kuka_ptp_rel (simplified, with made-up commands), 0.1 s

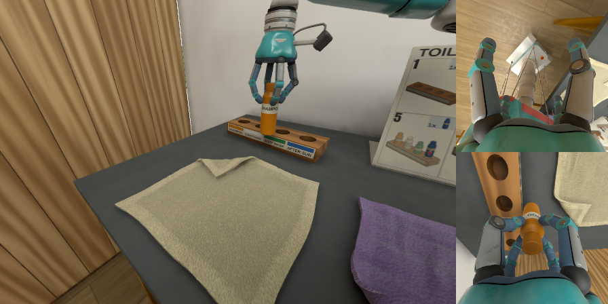R joints 69 63 -51 100 89 -100 -17, 477 -295 141, -1 1 -100, 39 92 1, 33, tips 0 -23 122, 23 0 123, 0 23 123, -22 0 123. L joints 104 77 -80 142 -69 81 85, 285 225 187, -1 0 -100, 100 1 -1, 126, tips 0 73 123, 73 0 123, 0 -73 123, -73 0 123. Torso joints 385. Base. Head -25 28. Camera 159 -38 205, 81 -37 -46, -42 -91 0

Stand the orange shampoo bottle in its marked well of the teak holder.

R: PTP_REL {A1 1.58, A2 -2.24, A3 -0.62, A4 -6.05, A5 -1.11, A6 -0.36, A7 -3.17}
R: GRIP(17.5)
L: PTP_REL {A1 0.04, A2 0.14, A3 0.06, A4 0.23, A5 0.05, A6 -0.02, A7 0.11}
